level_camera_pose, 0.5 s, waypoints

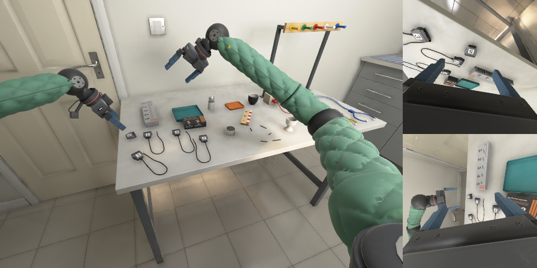R -96 236 759, -74 67 7, 60 62 49, 110. L -347 395 637, 39 88 26, -56 0 83, 110. Camera 495, 0 59 81, 100 0 0
R476559440426567507560562549110 L413599409539588526444500583110

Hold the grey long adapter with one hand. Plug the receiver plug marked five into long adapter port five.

R437573445466590526588521541110
